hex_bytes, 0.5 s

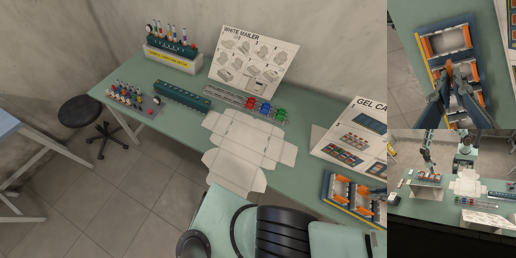R 655 589 78, -2 100 0, 51 1 86, 7. Base. Camera 703, 0 86 51, 100 0 0

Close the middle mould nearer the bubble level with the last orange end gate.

33962A8C7800800800FFF800800800
